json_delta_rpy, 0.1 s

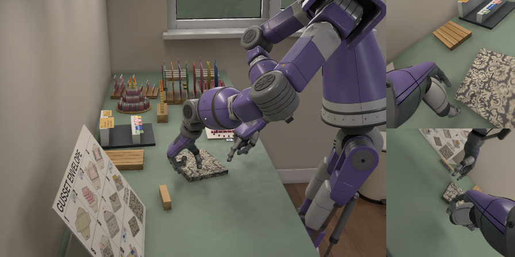R 273 50 34, 13 -5 -99, 80 60 7, 0, tips 33 78 94, 29 109 122, 5 40 64, -10 38 59. L 425 213 51, -30 -21 -93, -95 -4 32, 32, tips 15 -14 124, 15 -80 126, 6 -44 74, -10 -40 66. Base. Camera 104 1532 730, 21 -90 -37, -97 -22 -1

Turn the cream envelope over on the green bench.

{"right": {"position": {"x": -1.4, "y": 1.8, "z": -7.9}, "rotation": {"roll": 0.3, "pitch": -0.8, "yaw": -0.1}}, "left": {"position": {"x": -0.9, "y": 1.4, "z": -9.3}, "rotation": {"roll": 0.0, "pitch": -0.5, "yaw": -1.3}}}
